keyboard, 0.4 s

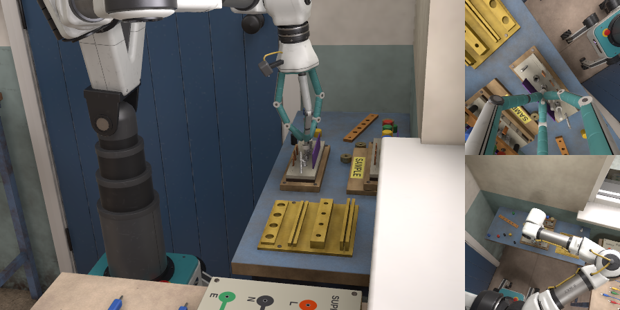R 118 483 1159, 9 100 3, -14 -1 99, 3, tips 0 -6 199, 7 4 201, -8 5 201. Base. Camera 569, -3 41 91, 100 7 0

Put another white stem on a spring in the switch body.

> f1 w1 x3
